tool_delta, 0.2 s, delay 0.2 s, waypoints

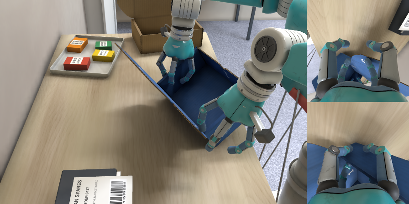R 62 504 772, -10 99 -6, 95 8 -30, 36, tips 0 -25 123, 25 0 123, 0 24 123, -24 0 123. L 130 440 457, -33 94 6, -55 -15 -82, 55, tips 0 34 123, 34 0 123, 0 -34 123, -34 0 123. Base. Camera 573, 0 61 79, 100 0 0

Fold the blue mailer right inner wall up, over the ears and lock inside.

R500500500500500500485t500508500i494500500m500493500r508500500 L500500500500500500499t500498500i500500500m500500500r500500500 B500500500
